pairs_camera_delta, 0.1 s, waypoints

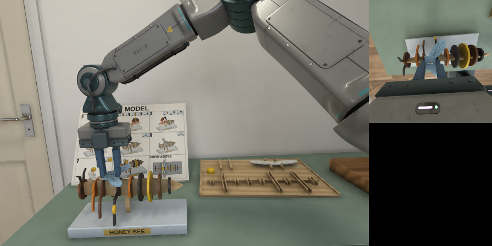R -184 121 567, 4 97 25, 100 -4 0, 25. Base. Camera 355, -4 -98 -18

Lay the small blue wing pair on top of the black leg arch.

position x=+0 y=+4 z=+0 rotation rx=-0.4 ry=+0.1 rz=-0.3 grip=-10 | base forward=+0 left=+0 turn_left=+0.0
